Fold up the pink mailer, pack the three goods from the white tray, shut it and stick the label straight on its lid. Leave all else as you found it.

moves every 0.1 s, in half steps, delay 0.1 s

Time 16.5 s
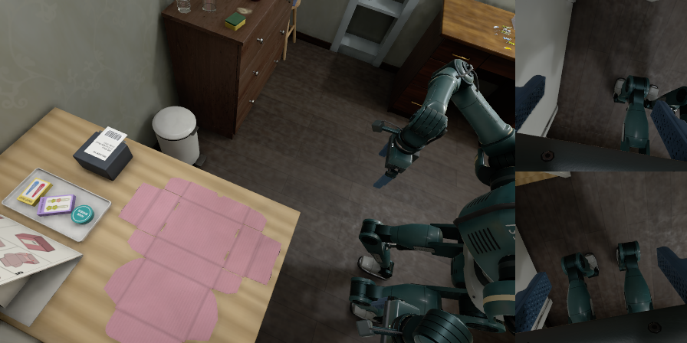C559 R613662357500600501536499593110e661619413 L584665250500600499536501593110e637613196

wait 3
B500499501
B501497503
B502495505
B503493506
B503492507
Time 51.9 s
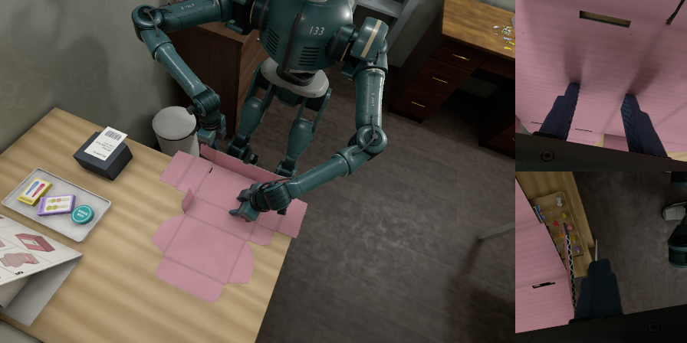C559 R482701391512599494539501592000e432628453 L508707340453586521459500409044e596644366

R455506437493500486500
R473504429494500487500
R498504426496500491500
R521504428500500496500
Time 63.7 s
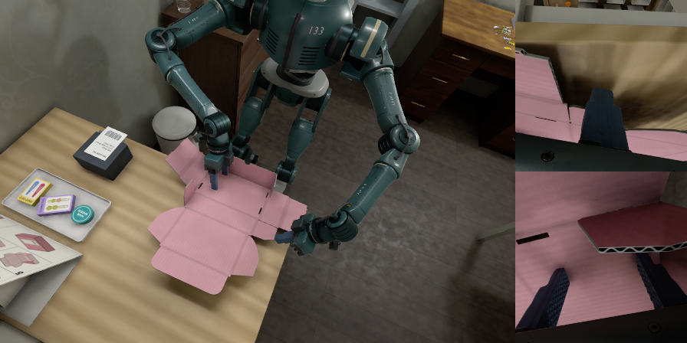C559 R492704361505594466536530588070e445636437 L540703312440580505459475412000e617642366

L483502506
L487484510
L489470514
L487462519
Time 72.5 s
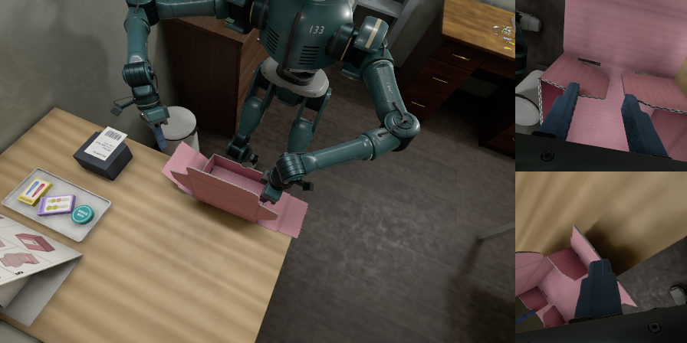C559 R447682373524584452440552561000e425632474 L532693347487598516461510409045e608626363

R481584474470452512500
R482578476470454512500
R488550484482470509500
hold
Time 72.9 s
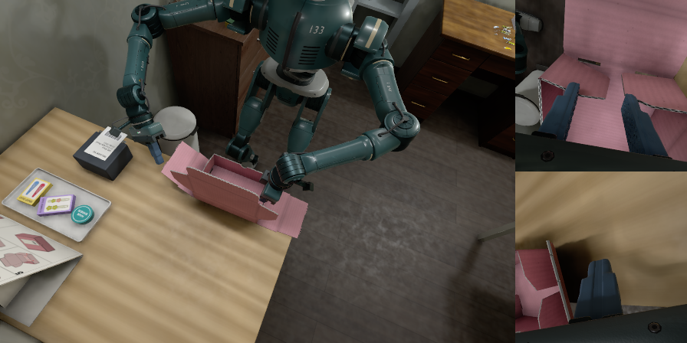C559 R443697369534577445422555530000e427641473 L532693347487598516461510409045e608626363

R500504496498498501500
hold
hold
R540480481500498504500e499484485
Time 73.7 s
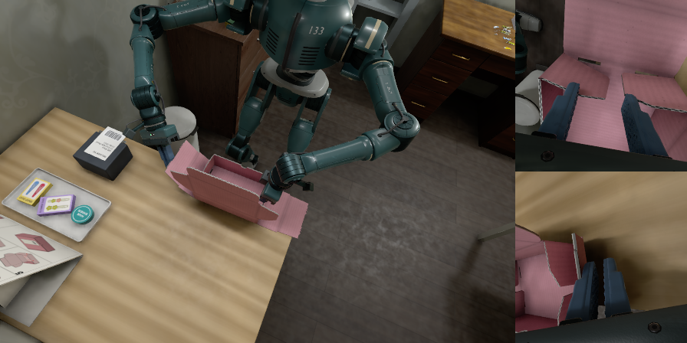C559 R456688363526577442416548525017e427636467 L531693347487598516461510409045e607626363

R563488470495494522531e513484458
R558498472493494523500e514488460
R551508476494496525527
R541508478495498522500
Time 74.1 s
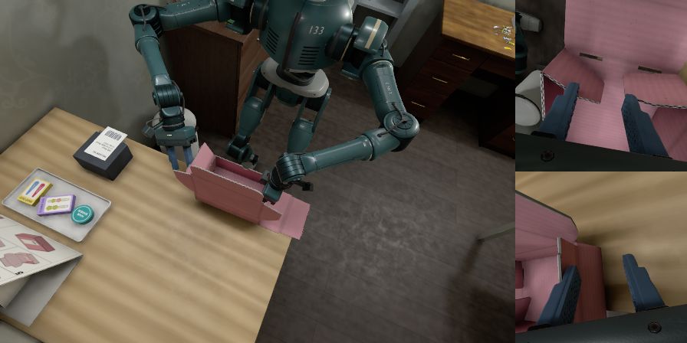C559 R467683357516578439409535521053e430633459 L531693347487598516461510409045e607626363

R537512476493498519500
R530508479493500512500 L506526499501500497500
R532514483494500507500
R527522487
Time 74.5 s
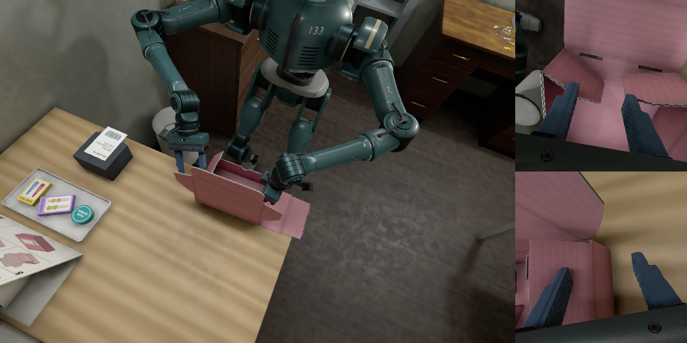C559 R473685354509577437406527520062e432633454 L531693346487598517461510409045e607626363

R519526493500500500484
R518528496 L506526499
R520526495
R515524495
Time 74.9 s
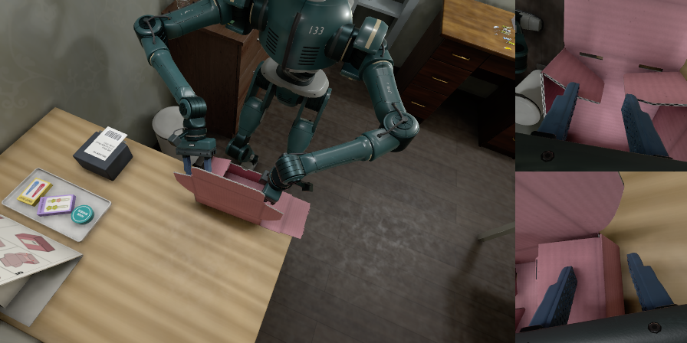C559 R478689352508576435406527520046e435636450 L531693347487598517461510409045e607626363

R509522496504500503497
R507524497505508515500
R504528498506518531495
R501530502508524536500
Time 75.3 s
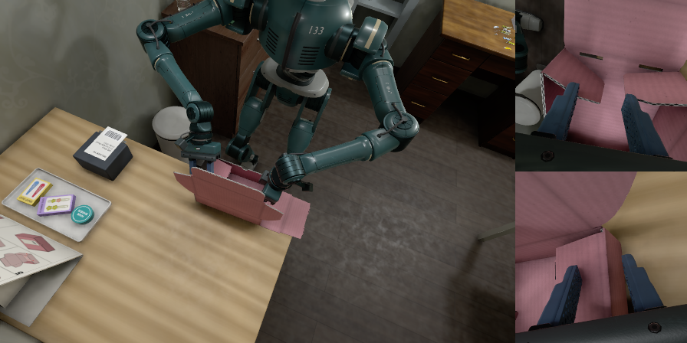C559 R480692351500577436405520524039e436637448 L531693347487598517461510409045e607626363

R492530506511524532500
R491524504510516522500
hold
hold
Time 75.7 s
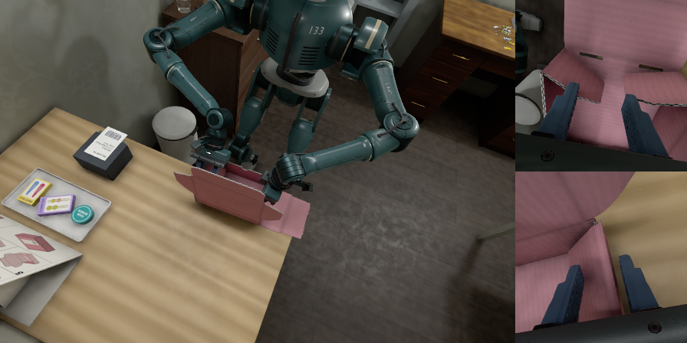C559 R480695352478578441407501536038e443638439 L531693347487598517461511409045e607626363

R494508501
R495510498503502501494
R498522492504500503500
R499532485504500505488
R493536490
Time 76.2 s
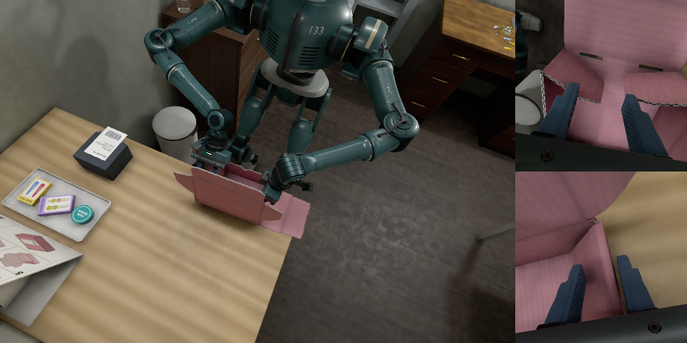C559 R480696351478578441407500536032e444638438 L531693347487598517461510409045e607626363

R489536496
R489528501
R489516501503502501473
hold
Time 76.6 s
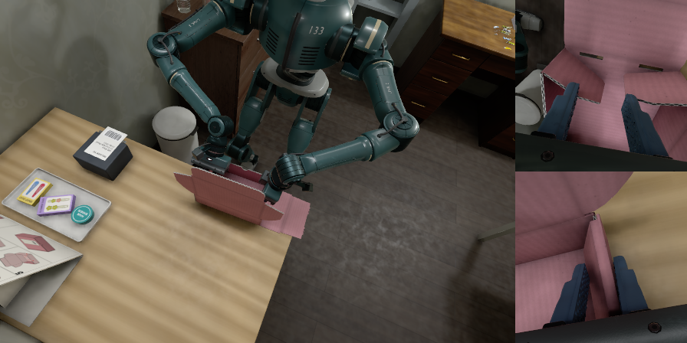C559 R480700350477578442407499536026e445640438 L531693347487598517461511409045e607626363

hold
hold
R494512501
hold
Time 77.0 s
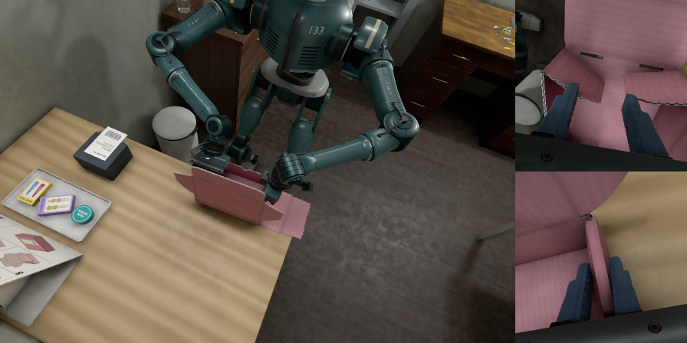C559 R479700350478577441407501535016e444640439 L531693347487598517461510409046e607626363

R497510499
R499508498
R499506498
R499504498
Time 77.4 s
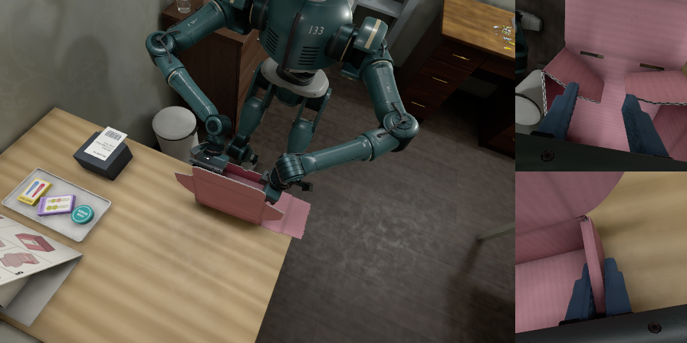C559 R478700351477578441406499535009e444640439 L531693347487598517461511409046e607626363

R499502498
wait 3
R499518498
R499534498
R499546498
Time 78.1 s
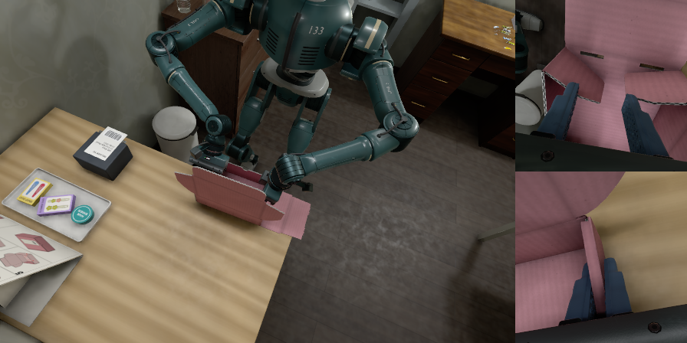C559 R478700351477577441406499535009e444640439 L531693347487598517461510409046e607626363

R499558498
R499562498
R500560500
hold
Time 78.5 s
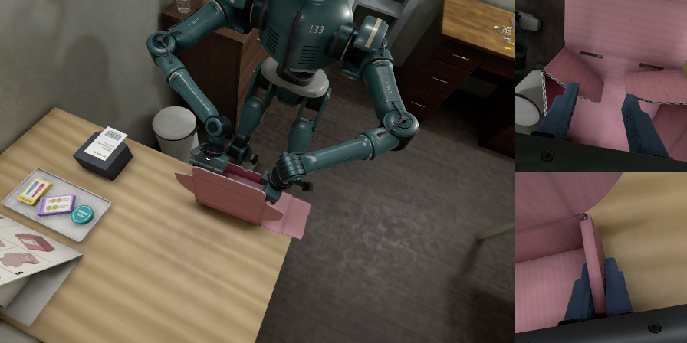C559 R478701350477577441406499534010e445641438 L531693347487598516461510409046e607626363

R500552500
hold
hold
R502540499506504499500 L522490505491520509460
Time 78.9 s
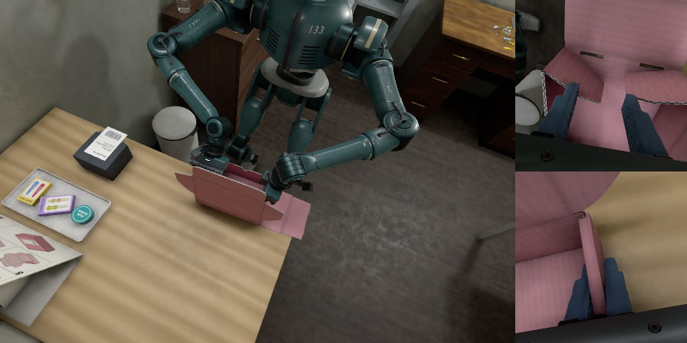C559 R478702350477577440406499535009e445641438 L531693347487598516461510409046e607626363

R504532498 L542462509481542520460
R504528498 L568460499474550530460e619484523
L588478485474550530467e628496536
L601496479474550530500e630508549
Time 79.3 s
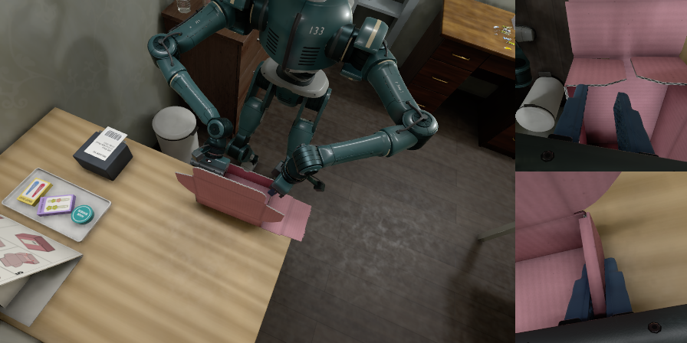C559 R479702350476577441407498536009e445641437 L542687347475596508437490423020e630624368

L600504477476550529500
R498528501 L593520478476550529500
L588538480474550530500
L583556483474550530500
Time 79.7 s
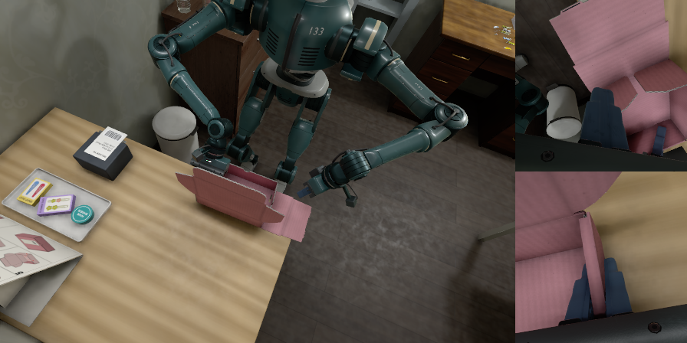C559 R479702350476577441407498536009e445641438 L560688343459591504421466449000e648627377

L578566483474550530500
L578570483474550528500
L573564485475546527500
L547542491482530518500
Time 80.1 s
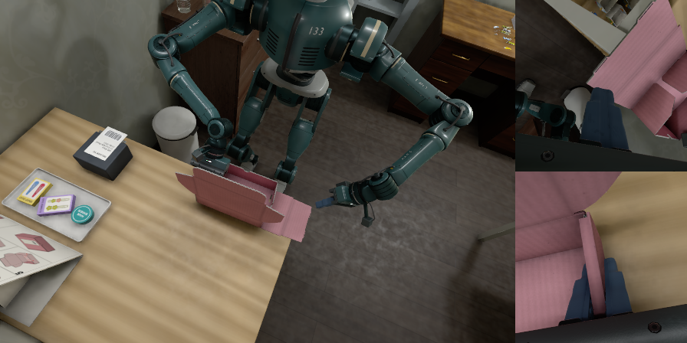C559 R479702350476577441407498536009e445641438 L579701340439579507421440491000e660634388

L517518494
hold
hold
hold
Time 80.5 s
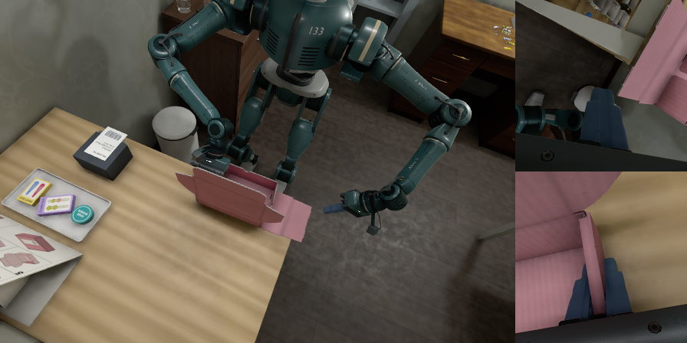C559 R479702350476577441407498536009e445641438 L584705339436576509424435501000e661634389

hold
L497504499
hold
L499504498502502499500
hold
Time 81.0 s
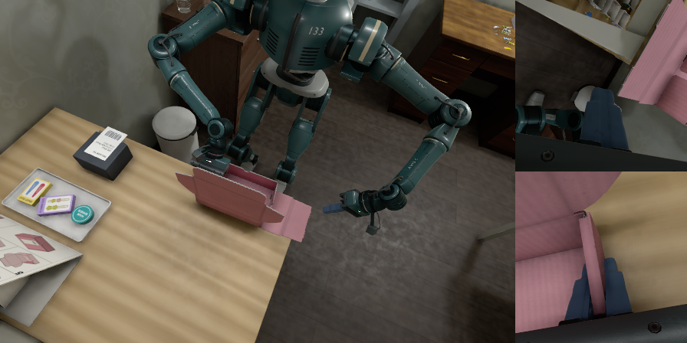C559 R479702350476577441407498536009e445641438 L583705339436576509424435502000e661634389

hold
hold
L487524491500502500500
L473546486500504500500e471532476
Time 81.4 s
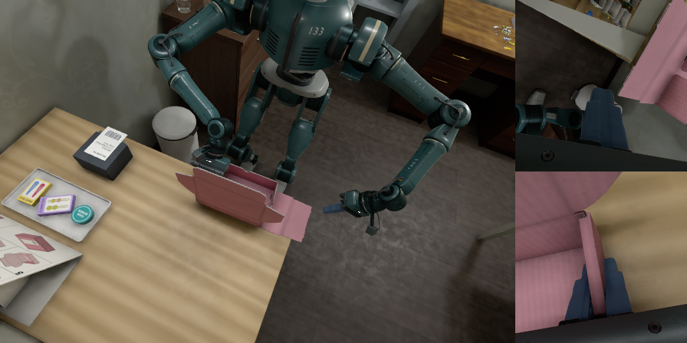C559 R479702350476577441407498536009e445641437 L583707339436576510424435502000e660635388

L464556490
L463550498
L462532505
L463510511
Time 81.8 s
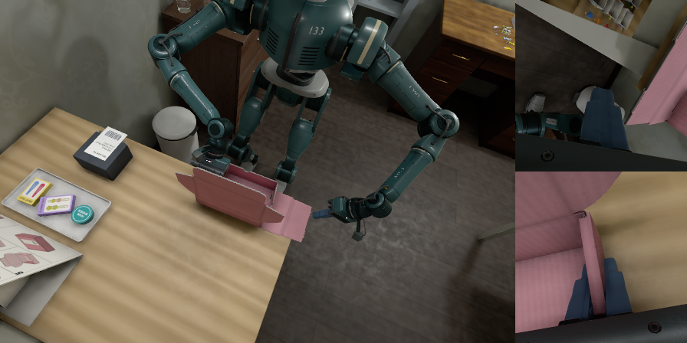C559 R479702350476577441407498536009e445641438 L576716338436576511424435503000e655641384

L475478508497502499500
L487454502495504498500
L494442496492504497500
L489446490488504497500
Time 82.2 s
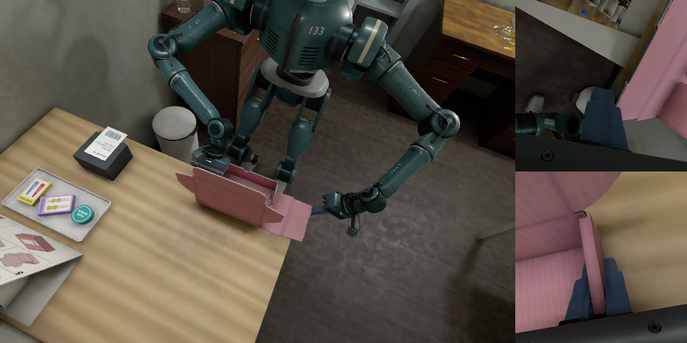C559 R479702350476577441407498536009e445641437 L572708340437577509423436507000e655638384

L478464464480502501500
L467482436477502502500
L462490421473502504500
L460488426472502502510
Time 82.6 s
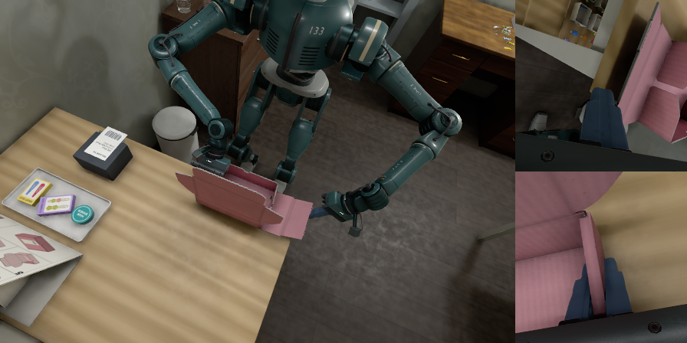C559 R479702350475577442407498537009e446641437 L567703331437577500424438517000e653638382

L461474455472504498507e477490480
L459458484472504493509
L459450502472504491500
L461452507473504491513
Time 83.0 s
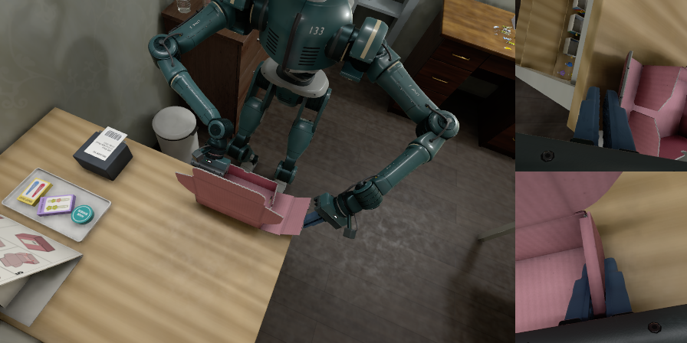C559 R479702350475577442407498537009e446641437 L559696324438577486423444531008e649636378

L461458507478504491500
L464468508481504489514
L463472506483504488500
L461474507484504490515
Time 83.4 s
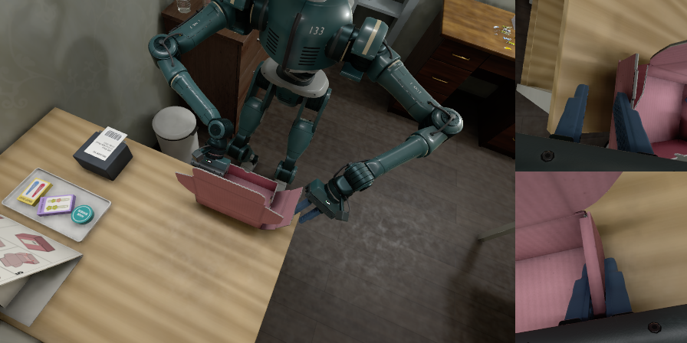C559 R479702350475577442407498537009e446641437 L552686325444579474420457542030e646631376

L463480506485502492500
L465488506485502492516
L467490505485502492500
L465492506488500493511
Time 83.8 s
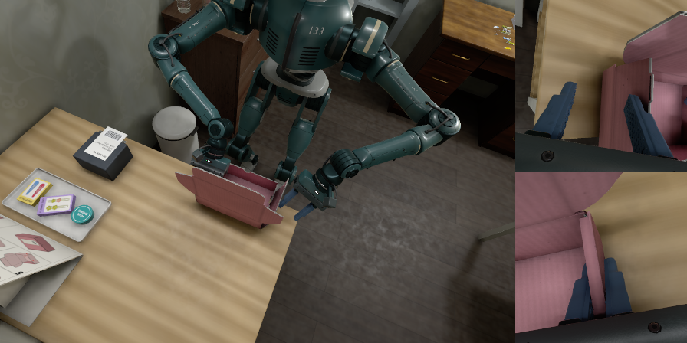C559 R479702350475577441407498537009e446641437 L544682327448579466418467548055e641630373

L460500508490500494500
L452508512491500495500
L455522513493500499500
L463532511496500500500
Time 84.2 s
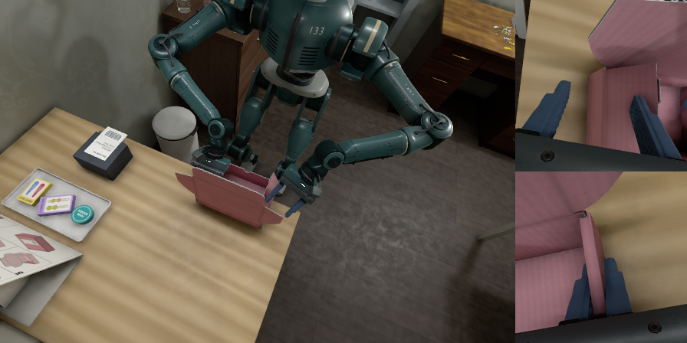C559 R479702350475577441407498537009e446641437 L536683329451577460417473550062e635631370

L474540506
L484540503500500500484
L488536503e487506495
L487530504e487506495
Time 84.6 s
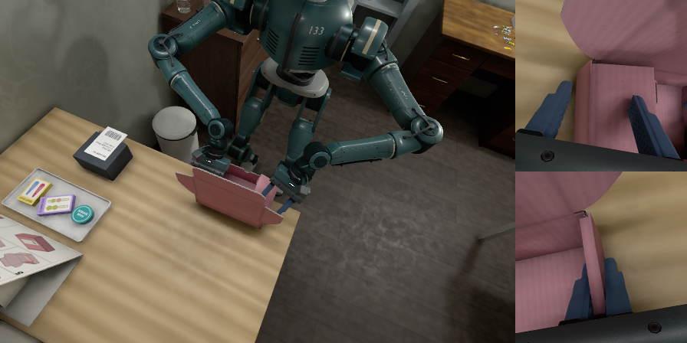C559 R479702350475577441407498537009e446641437 L531689331450576459418473550050e631634369

L487522504
L488518503500500496497
L494522501492492484500
L497526499484482472495
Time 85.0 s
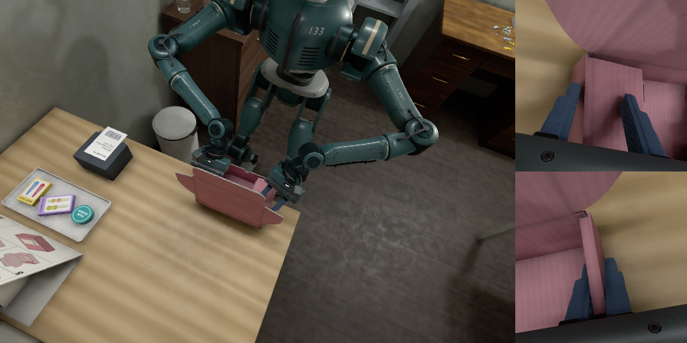C559 R479702350475577441407498537009e446641437 L529692332452577458417475549043e629635368

L502526499483478468500
L506526499486478471500
L506522499493484481500
hold
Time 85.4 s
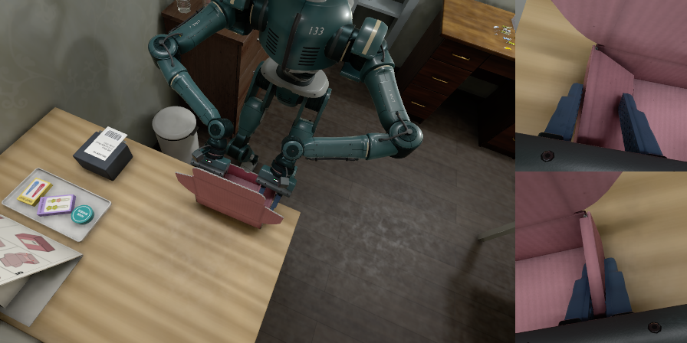C559 R479702350475577441407498537009e446641437 L529696333475578443408498538038e618637365

hold
hold
L505520491500498496494
L508532485499498494488
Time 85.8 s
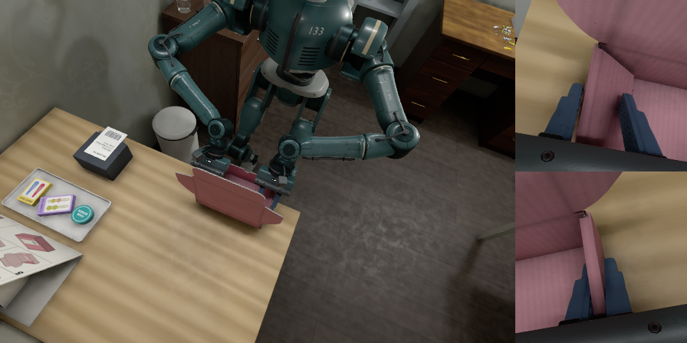C559 R479702350475577441407498537009e446641437 L530697333477578442407500536037e615637365

L511536486
L512530488501500497500
L510520493
L510516493501498497473
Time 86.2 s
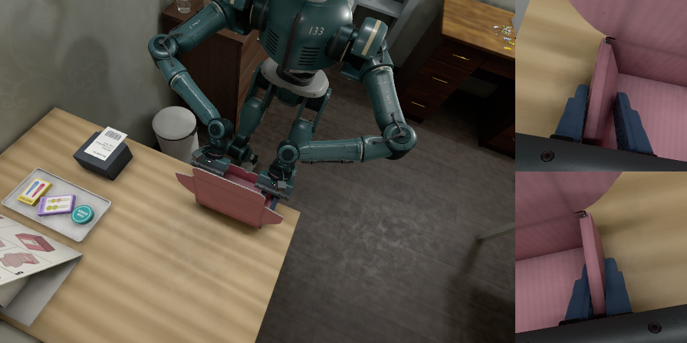C559 R479702350475577441407498537009e446641437 L530701332478578442407501537027e615639365

hold
L510514493
L510514493501498493500
hold
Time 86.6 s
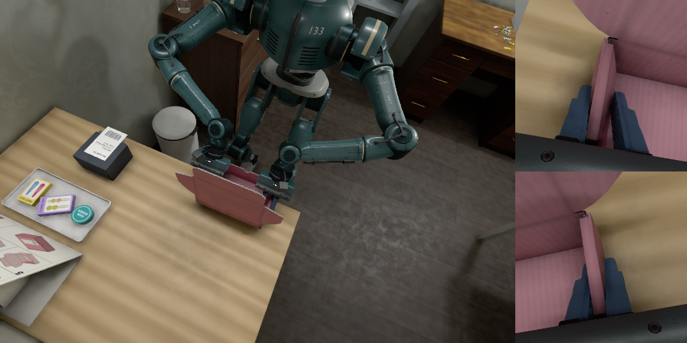C559 R479702350475577441407498537009e446641437 L531701331476578442407499537021e616639365

hold
L508512494
L508510494
L506508495
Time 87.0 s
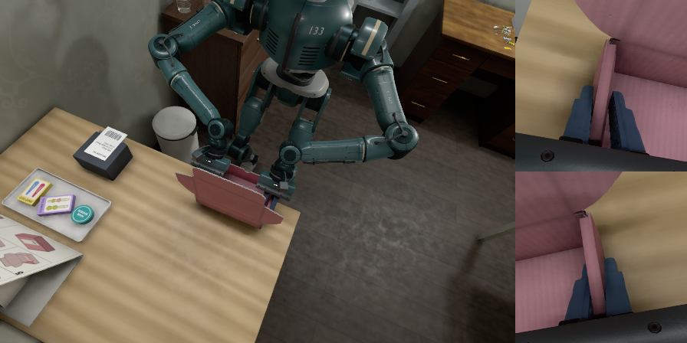C559 R479702350475577441407498537009e446641437 L532701331477578442407500536013e617639365

L503508496
L499506498
hold
hold
L498520496
